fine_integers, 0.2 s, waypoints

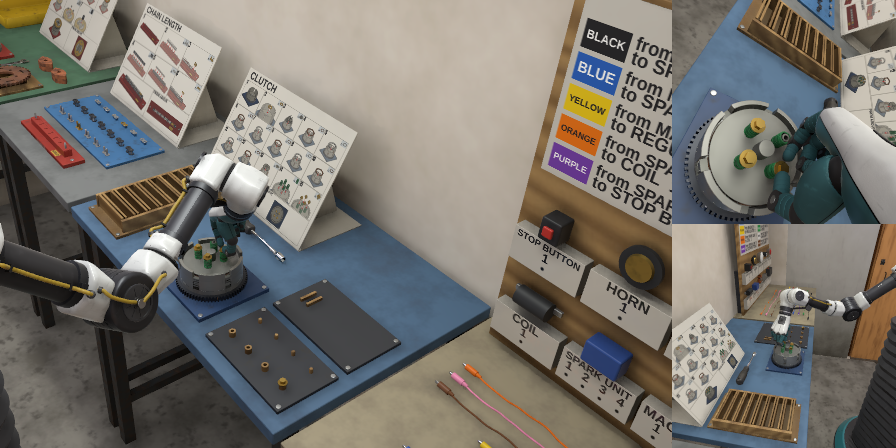R 552 -347 950, -6 -6 -100, 72 68 -8, 4, tips 18 33 106, 18 61 108, 6 44 74, -10 41 66, -21 39 59. Base. Camera -544 -845 1852, 80 20 -57, 28 -96 7
55193,-34717,94951,-12307,-28582,1236,402,1751,3336,10607,1804,6115,10776,610,4360,7428,-1014,4057,6619,-2115,3903,5925,0,0,0

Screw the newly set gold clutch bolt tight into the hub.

55338,-34555,95152,-5712,-30711,1120,55,1752,3536,10607,1904,5615,10776,606,4381,7443,-1018,4059,6627,-2169,3880,5935,-4,-4,-1
